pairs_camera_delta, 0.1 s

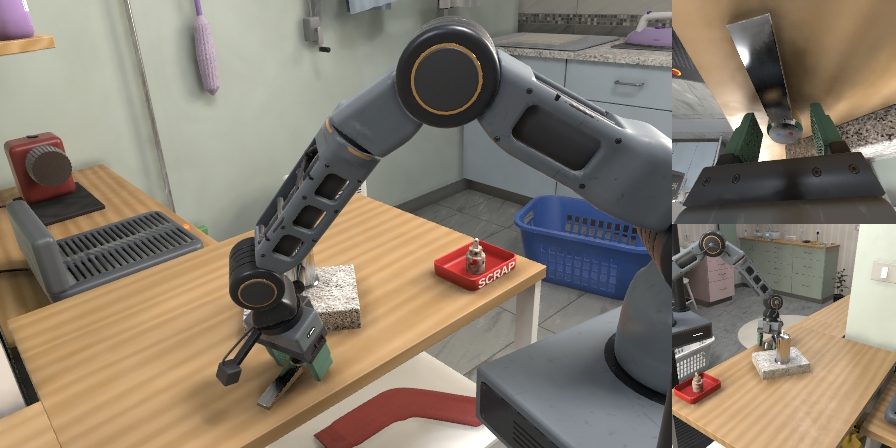R -49 198 842, 27 72 63, -82 -17 55, 60. Camera 546, -8 -91 -42

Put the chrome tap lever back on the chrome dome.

position x=+0 y=+0 z=+0 grip=-32
